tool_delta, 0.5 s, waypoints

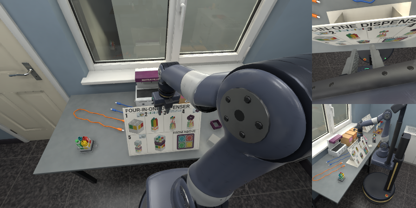R 36 486 379, -5 100 1, 96 5 29, 28. Base. Head -6 49. Camera 774, 0 75 66, 100 0 0

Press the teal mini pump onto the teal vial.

R485613495491501574500 B500500500 E500500
